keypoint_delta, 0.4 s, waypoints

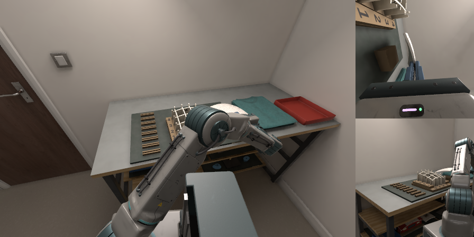R 314 445 574, -24 7 97, -2 -100 7, 4. Base. Head -93 39. Camera 591, 0 63 77, 100 0 0

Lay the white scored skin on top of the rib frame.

R432466482499474502500483498 B500500500
